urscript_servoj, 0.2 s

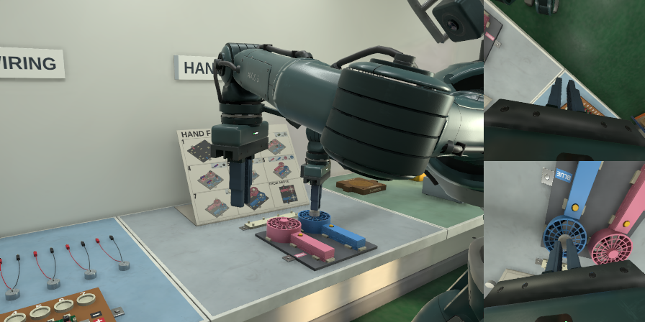R joints 95 43 -109 118 -95 73 -104, 382 -149 76, 1 1 -100, 1 100 1, 10. L joints 107 73 -93 117 100 -99 44, 380 328 233, 1 0 -100, 0 100 0, 12. Torso joints 381. Base. Camera 120 847 417, 44 -88 -21, -89 -45 1
servoj([1.6494, 0.7448, -1.9107, 2.0637, -1.6612, 1.2805, -1.8137]) # right
rq_move(232) # right
servoj([1.8699, 1.2795, -1.6246, 2.0404, 1.7491, -1.7340, 0.7715]) # left
rq_move(228) # left
set_torso([0.381])
set_base([0.000, 0.000, 0.0000])

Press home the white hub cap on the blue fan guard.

servoj([1.6331, 0.7432, -1.9191, 2.0559, -1.6790, 1.2684, -1.8149]) # right
set_base([0.000, 0.000, 0.0003])
